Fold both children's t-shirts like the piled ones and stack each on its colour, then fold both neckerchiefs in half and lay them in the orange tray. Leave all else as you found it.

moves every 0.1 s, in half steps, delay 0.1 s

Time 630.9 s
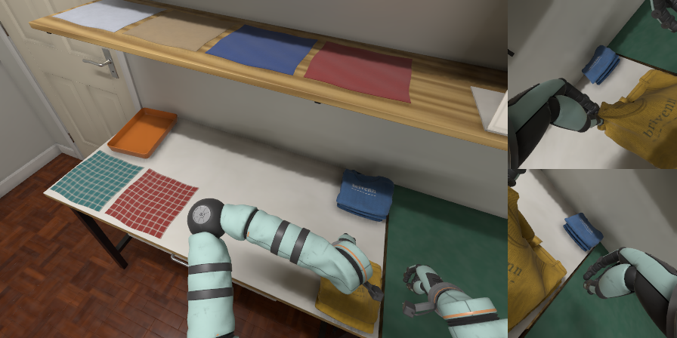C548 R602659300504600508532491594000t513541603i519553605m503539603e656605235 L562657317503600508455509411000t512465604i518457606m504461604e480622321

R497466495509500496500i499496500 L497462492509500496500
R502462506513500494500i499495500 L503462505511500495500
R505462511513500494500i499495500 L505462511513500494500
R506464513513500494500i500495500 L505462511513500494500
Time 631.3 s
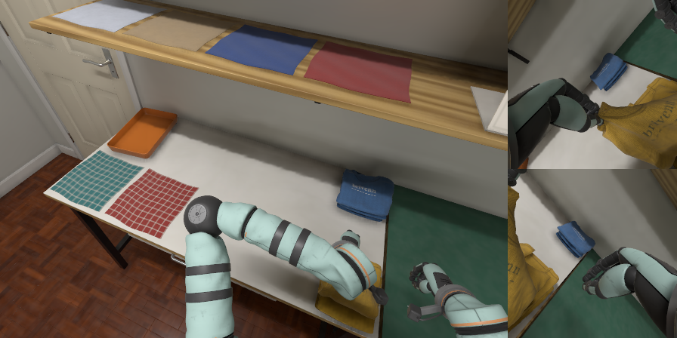C548 R602653301507599516532483593000t513540603i518549606m503539603e656603233 L562650318506599515456517412000t512465604i518457606m504461604e480618320

R505462511513500494500i500494499 L504462509513500494500
R504462509513500494500i500496499 L504462509513500494500
R504462509514500496500t497498500i499496499m500502501 L504462509516500495500e502504503
R505462511514500496500i499497499 L504462509516500495500e502504503
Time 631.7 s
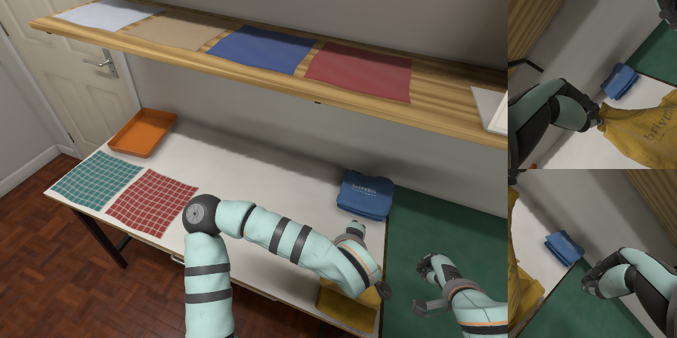C548 R604644304511596527530471591000t512538604i518546606m503539603e655601231 L563641321511596527457529415000t512465604i518457606m504461604e480616319

R505464511514500493500m499502501 L505464511513500494500
R504468509513500494500t498498500 L504466509511500495500
R501478504 L501478504508500497500
hold
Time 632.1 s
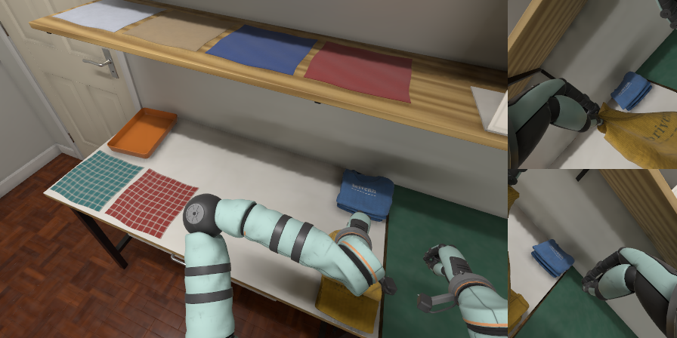C548 R605638307514593534529463588000t512538603i518546606m503539603e655601231 L564635324514593534458536417000t512465604i518457606m504461604e480615318

L501496497502500499500
R499498498
Ri500498499
Rm499503501 L498498497
